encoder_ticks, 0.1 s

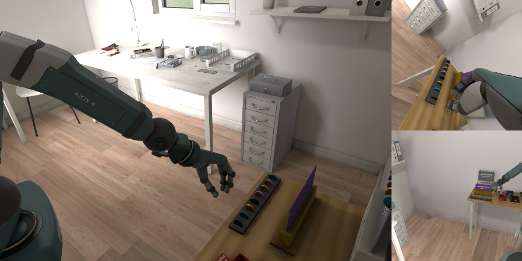R joints 25 11 123 2 -30, 530 -218 154, 4 -34 -94, 100 -2 5, 14, tips 15 33 125, 21 61 126, 4 61 126. Torso joints 522. Base. Camera 193 -616 659, 48 70 -52, 80 -59 -5
2327,2177,3448,2068,1710,14,15,33,125,21,61,126,4,61,126,522,0,0,2048

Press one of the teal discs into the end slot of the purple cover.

2310,2251,3417,2003,1638,14,15,33,125,21,61,126,4,61,126,522,0,0,2048
